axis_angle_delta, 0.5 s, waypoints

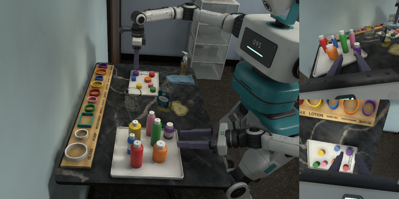R 520 -445 71, 0 0 -100, -27 -96 0, 47. L 486 150 51, 78 -53 -34, -56 -83 0, 52. Base. Camera 848 784 710, -27 -78 -56, -96 28 7

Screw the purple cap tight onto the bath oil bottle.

right position: 0.0 0.0 -0.3; rotation: 0.00 0.00 1.00 4.4
left position: -0.6 -4.1 -0.1; rotation: 0.00 0.00 -1.00 5.7
base: 0.0 0.0 0.0
